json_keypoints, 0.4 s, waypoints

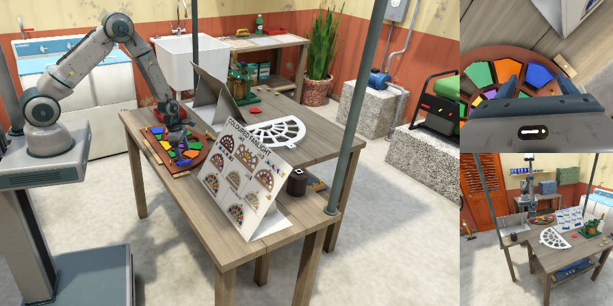R 550 72 67, 22 -10 -97, -43 -90 0, 82. Base. Camera 409 -1210 870, 22 82 -53, 97 -25 3
{"arm": {"points": [523.7, 84.5, 183.5, 571.6, 118.5, 67.1, 527.7, 26.4, 66.8]}, "base": [0.0, 0.0, 0.000]}

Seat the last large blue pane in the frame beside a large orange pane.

{"arm": {"points": [523.8, 105.7, 180.3, 590.5, 100.6, 68.3, 507.8, 40.9, 68.3]}}
